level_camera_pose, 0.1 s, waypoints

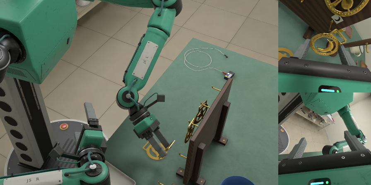R -160 756 621, -26 13 96, 34 -92 21, 100. L 80 947 660, 59 53 -61, -25 -59 -77, 74. Camera 1064, 0 72 70, 100 0 0
R460689405474513596534408521100 L520737415559553439475441423074

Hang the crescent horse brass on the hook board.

R460689405474512596534408521100 L522739416561556444478444420063
